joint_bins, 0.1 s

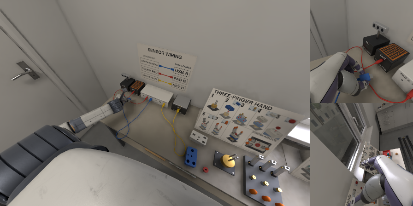R joints 11 147 17 141 -97 75 6, 431 -340 552, 86 -6 -50, -12 -99 -9, 96, tips 15 -12 123, 21 106 124, 4 106 125, -13 107 122, -28 104 102. L joints -10 53 -11 109 -1 -58 126, 513 451 81, 62 -19 -76, -29 -96 0, 5, tips 16 -33 124, 18 -61 125, 6 -45 63, -10 -43 56, -22 -41 51. Torso joints 760. Base. Head 25 50. Camera 119 33 686, 58 27 -77, 43 -90 0

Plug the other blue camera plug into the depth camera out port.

128 128 128 128 128 128 128 255 128 128 128 128 128 128 128 128 128 128 128 128 128 128 128 138 126 126 113 131 131 126 0 129 125 126 129 131 126 128 128 128 128 128 128 128 128 128 128 128 128 128 128 128
